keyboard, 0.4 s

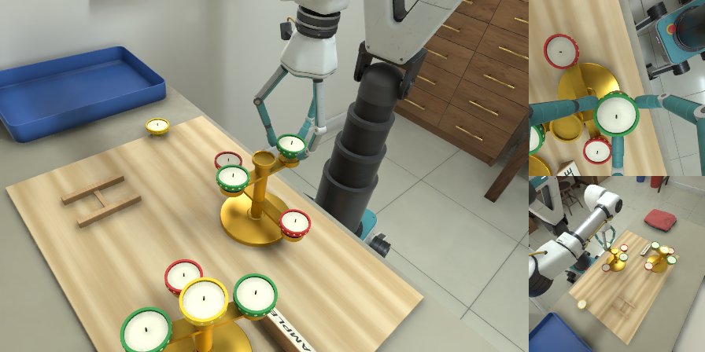R 94 405 538, -1 100 0, 100 1 -9, 48, tips 0 -31 199, 26 15 199, -26 16 199. Base. Camera 572, 7 67 74, 99 -11 0

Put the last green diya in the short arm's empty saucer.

> f10 l1 x15 thumb 0 -3 1 index 3 3 2 middle -3 1 1
